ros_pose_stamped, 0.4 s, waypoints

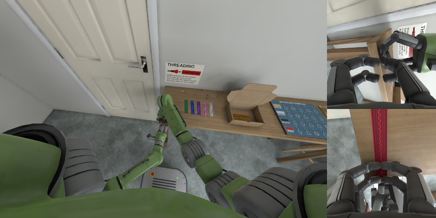R 489 52 2, 4 0 -100, -4 -100 0, 0, tips 18 -8 130, 18 6 130, -18 9 131, -18 -9 131. L 445 55 13, 96 -6 -26, 25 -18 95, 0, tips 0 0 146, 18 -11 108, -18 -11 109, -18 12 109. Base. Camera 102 10 753, 54 7 -84, 13 -99 0
right_pose: {position: {x: 0.4887, y: 0.0522, z: 0.0017}, orientation: {x: 1.000, y: -0.021, z: 0.018, w: 0.001}}
right_gripper: {position: 0.0000}
right_thumb: {thumb_x: 0.0184, thumb_y: -0.0083, thumb_z: 0.1299}
right_index: {index_x: 0.0184, index_y: 0.0056, index_z: 0.1297}
right_middle: {middle_x: -0.0184, middle_y: 0.0087, middle_z: 0.1314}
right_ring: {ring_x: -0.0184, ring_y: -0.0090, ring_z: 0.1313}
left_pose: {position: {x: 0.4446, y: 0.0553, z: 0.0126}, orientation: {x: 0.620, y: 0.496, z: 0.452, w: 0.406}}
left_gripper: {position: 0.0000}
left_thumb: {thumb_x: 0.0001, thumb_y: 0.0001, thumb_z: 0.1465}
left_index: {index_x: 0.0184, index_y: -0.0110, index_z: 0.1082}
left_middle: {middle_x: -0.0184, middle_y: -0.0115, middle_z: 0.1086}
left_ring: {ring_x: -0.0184, ring_y: 0.0115, ring_z: 0.1087}
base: {forward: 0.0000, left: 0.0000, turn_left: 0.000}

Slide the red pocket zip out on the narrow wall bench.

right_pose: {position: {x: 0.4886, y: 0.0529, z: 0.0017}, orientation: {x: 1.000, y: -0.021, z: 0.015, w: 0.001}}
right_gripper: {position: 0.0160}
right_thumb: {thumb_x: 0.0184, thumb_y: -0.0163, thumb_z: 0.1309}
right_index: {index_x: 0.0184, index_y: 0.0156, index_z: 0.1307}
right_middle: {middle_x: -0.0184, middle_y: 0.0160, middle_z: 0.1308}
right_ring: {ring_x: -0.0184, ring_y: -0.0150, ring_z: 0.1303}
left_pose: {position: {x: 0.4440, y: 0.0560, z: 0.0132}, orientation: {x: 0.621, y: 0.496, z: 0.452, w: 0.406}}
left_thumb: {thumb_x: 0.0003, thumb_y: -0.0017, thumb_z: 0.1465}
left_index: {index_x: 0.0184, index_y: -0.0119, index_z: 0.1088}
left_middle: {middle_x: -0.0184, middle_y: -0.0115, middle_z: 0.1089}
left_ring: {ring_x: -0.0184, ring_y: 0.0115, ring_z: 0.1089}
base: {forward: 0.0007, left: -0.0006, turn_left: 0.000}
